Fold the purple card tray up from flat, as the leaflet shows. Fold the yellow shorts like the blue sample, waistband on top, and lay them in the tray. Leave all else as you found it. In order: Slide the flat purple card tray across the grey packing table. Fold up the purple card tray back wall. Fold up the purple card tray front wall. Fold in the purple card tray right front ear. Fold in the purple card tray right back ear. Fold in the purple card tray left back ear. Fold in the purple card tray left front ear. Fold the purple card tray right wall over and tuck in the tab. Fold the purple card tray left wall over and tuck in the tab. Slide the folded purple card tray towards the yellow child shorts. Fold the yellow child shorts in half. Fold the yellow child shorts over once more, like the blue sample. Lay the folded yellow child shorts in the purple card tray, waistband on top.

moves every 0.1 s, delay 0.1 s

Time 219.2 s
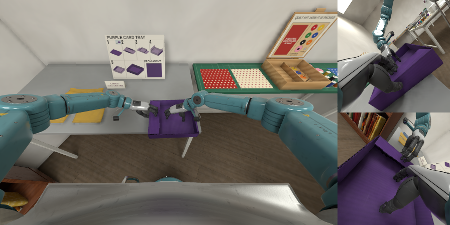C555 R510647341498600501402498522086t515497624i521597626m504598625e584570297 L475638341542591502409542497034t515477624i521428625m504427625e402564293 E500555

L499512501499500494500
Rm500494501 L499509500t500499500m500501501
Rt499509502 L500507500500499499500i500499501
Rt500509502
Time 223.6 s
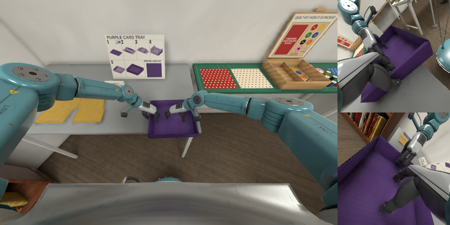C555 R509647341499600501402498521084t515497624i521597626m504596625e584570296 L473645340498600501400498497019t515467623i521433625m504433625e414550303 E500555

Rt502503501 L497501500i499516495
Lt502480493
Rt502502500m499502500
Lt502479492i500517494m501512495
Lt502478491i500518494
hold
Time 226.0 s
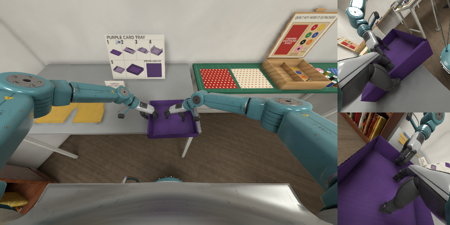C555 R509647341498600501402498521085t516497624i521597626m504598625e584571297 L472645340504600500400504497017t515466623i522434625m505433625e410553301 E500555

Rm499500501 L505502501500500509500t500499500i500501500
Rt500501501 L505502501500500508500m500501500
L504503501499500507500e514493506
L504503501499500506500e511496504
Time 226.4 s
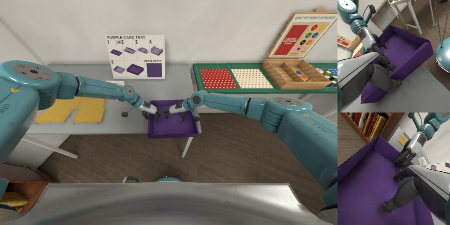C555 R509647341499600501402498522085t515497625i521597626m504597625e584571297 L474645340493600500400493497021t515470624i522434625m505434625e417548304 E500555

L503503501500500505500t500493498e508498503
L502503501500500503500t500492498e504499501
L502502501500500502500t500490497e503501501
Lt500489497
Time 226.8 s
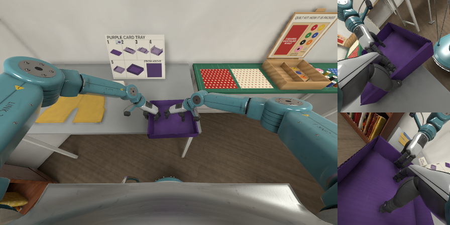C555 R509647341499600501402498522085t515497625i521597626m504597625e584571297 L474645340488599500401488497022t515470624i522434625m505434625e419547305 E500555

Lt500488497
Lt500496499i499501500m499501500
Lt500492498i499504499m499502499
L501503501t501482494i499510497m500506498
Rt500500499 L500503501500500501500t503471489i499517495m500509497
Lt504468487i499518494m500510497e499503499
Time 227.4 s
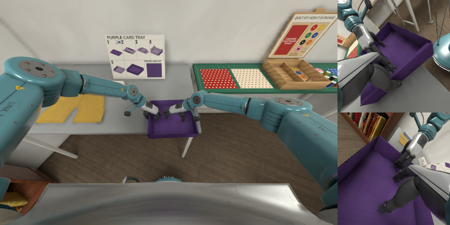C555 R509647341499600501402498522085t515497625i521597626m504597625e584571297 L474646340487599500401487497020t515470624i521435624m504434625e419548305 E500555

L499503501499500501500i499517494
Rm500499500 L498503501
L498503501t503469487
Rt500500501 L497503501500499500500m501510496
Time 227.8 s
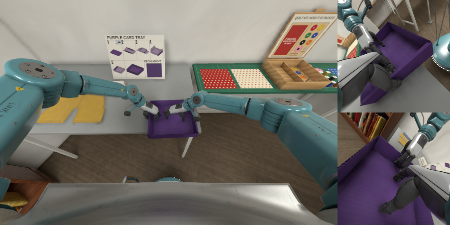C555 R509647341498600501402498522085t515497624i521597626m504598625e584571297 L474646340487599500401487497019t515469624i521436624m504435625e418548305 E500555

L497502501500499499500
L497502501500500497500
Rm500499501 L497501501500500495500
L498500501500500493500
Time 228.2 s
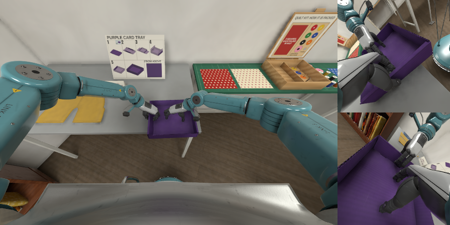C555 R509647341499600501402499522085t515497625i521597626m504597625e584571297 L473646340491600500400491497016t515467623i521436624m504435625e416549304 E500555

L498500501500500493500
Lt503474489i499518493
hold
hold
